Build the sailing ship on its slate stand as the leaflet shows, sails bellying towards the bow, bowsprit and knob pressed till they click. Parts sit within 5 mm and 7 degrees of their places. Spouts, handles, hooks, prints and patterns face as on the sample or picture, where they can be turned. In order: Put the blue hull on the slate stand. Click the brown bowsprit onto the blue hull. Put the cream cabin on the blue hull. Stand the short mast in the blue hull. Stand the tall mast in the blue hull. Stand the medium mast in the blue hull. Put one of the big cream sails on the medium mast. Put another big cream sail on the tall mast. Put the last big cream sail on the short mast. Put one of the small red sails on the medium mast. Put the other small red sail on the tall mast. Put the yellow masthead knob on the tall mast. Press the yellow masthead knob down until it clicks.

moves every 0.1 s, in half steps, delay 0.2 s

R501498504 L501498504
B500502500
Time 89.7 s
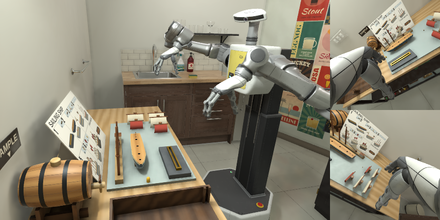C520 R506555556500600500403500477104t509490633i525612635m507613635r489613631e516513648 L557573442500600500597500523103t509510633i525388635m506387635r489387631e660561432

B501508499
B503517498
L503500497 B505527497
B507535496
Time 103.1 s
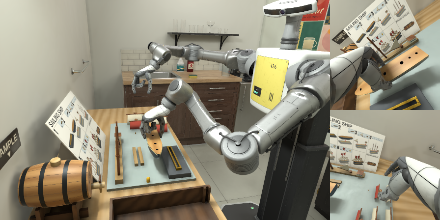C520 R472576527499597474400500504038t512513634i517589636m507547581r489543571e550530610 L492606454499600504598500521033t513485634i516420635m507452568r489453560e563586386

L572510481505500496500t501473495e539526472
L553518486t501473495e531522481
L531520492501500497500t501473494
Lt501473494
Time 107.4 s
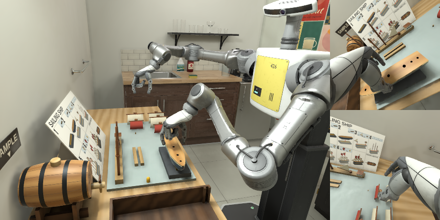C520 R472576527499597474400500504038t512513634i517589636m507547581r489543571e550530610 L512609449502600501598498521047t511493634i517408635m507453572r489455565e572594380

Lt500499500r500501503
L499496498t500498500i500502500m500500502
L496480501t501494500i500505500r500500501e486484501
L487466505502502499500t501491500i500509500
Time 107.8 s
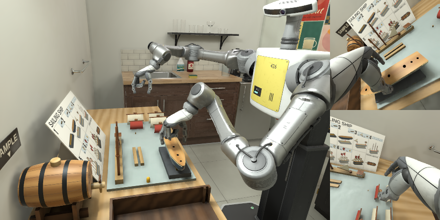C520 R472576527499597474400500504038t512513634i517589636m507547581r489543571e550530610 L513609449502600501598498521051t511495634i516403635m507453579r489456570e572594380

L458464514504508499500t502490500i500510500
L428470526507516497500t502489500i500511500
L411478535510520498500t502490500i500511500
L401486538510520498500t501492501i500505500
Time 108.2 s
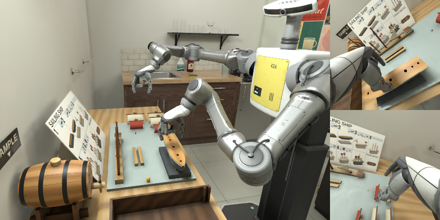C520 R472576527499597474400500505038t512513634i517589636m507547581r489543571e550530610 L508604451503600502598497518038t512487634i516412635m507453580r489456571e568590381

L399488537510520498500t501495501i500505500
L399488537513520499500t500498500i501507499r500500499
L399488537513522501500t500502500i500502500r501500500e458458542
L397490538511522502500t500499500r501500500e457454549
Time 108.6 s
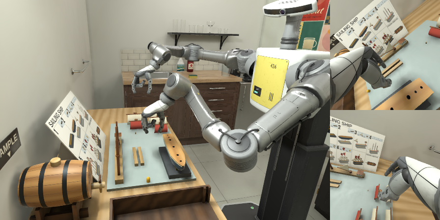C520 R472576527499597474400500505038t512513634i517589636m507547581r489543571e550530610 L488601459507599508600493504023t514477634i516421636m507453580r489456571e559582388

L397490538511520500500t500499500r500500501
L399492537513520499500
L407504536511518502500
L418522532510516503500
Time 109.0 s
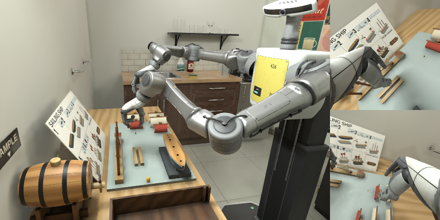C520 R472576527499597474400500505038t512513634i517589636m507547581r489543571e550530610 L466599467511598514599491488022t514476634i516423636m507453580r490456571e550573398

L443544520507512502500
L468560510
L488568502501502504500
L499568498
